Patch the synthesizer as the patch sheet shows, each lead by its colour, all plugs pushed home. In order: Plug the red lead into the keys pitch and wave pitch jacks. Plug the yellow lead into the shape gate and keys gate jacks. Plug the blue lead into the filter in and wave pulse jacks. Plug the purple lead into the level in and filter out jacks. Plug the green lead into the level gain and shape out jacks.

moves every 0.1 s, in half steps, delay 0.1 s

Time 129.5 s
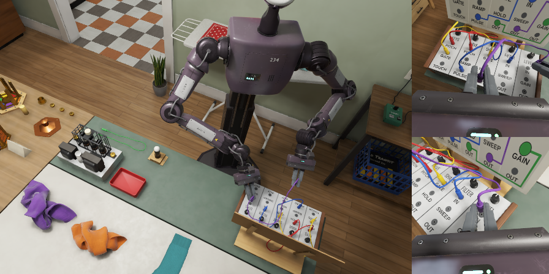C554 R569795381527564428406500465010e474736452 L613774389488569429401500517010e677730495

R500512498
R500512496
R500514496
R498514496
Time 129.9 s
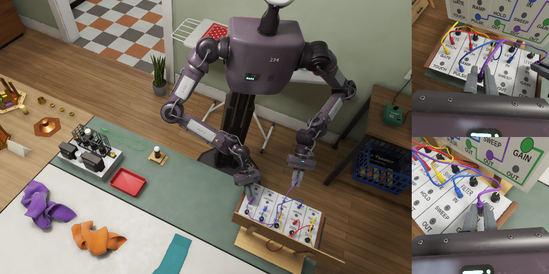C554 R569797381527564428406500465010e475736452 L613774389488569429401500517010e677730495

R498514496
R498514498
R500514498
R500514498
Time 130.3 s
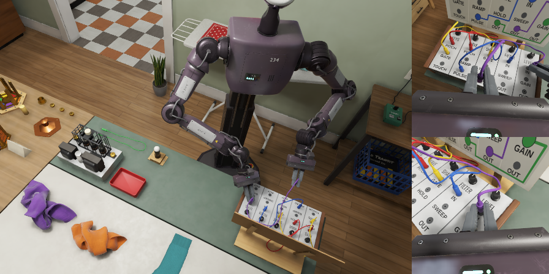C554 R569799381527563428406500465010e476737452 L613774389488569429401500517010e677730495

R498516498
R498520498500500500500
R498522496
R498522498
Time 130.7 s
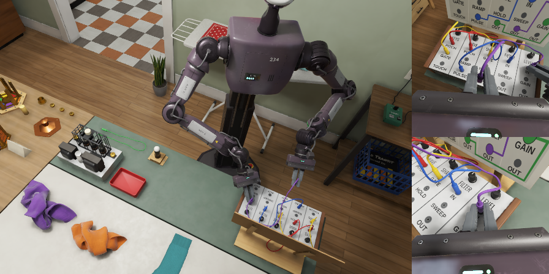C554 R569801381527562427406500466010e477737452 L613774390488569429401500517010e677730495

R498526498
R498530498
R498534498
R498536500
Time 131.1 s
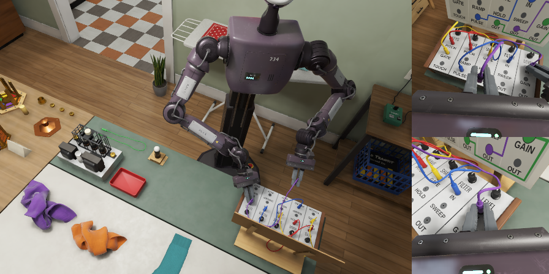C554 R569801381527561425406500466010e477737452 L613774390488569429401500517010e677730494

R498534500
hold
hold
R498530500
R498532500
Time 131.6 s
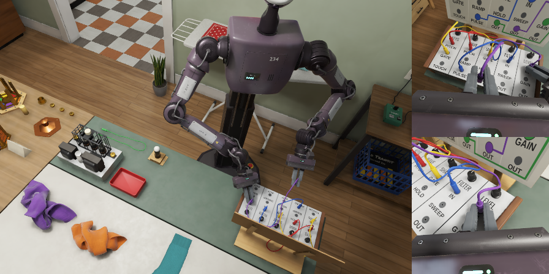C554 R569802381527561425406500466010e478738452 L613774390488569429401500517010e677730494

hold
R498530500
R498518500
R498506500508498503516
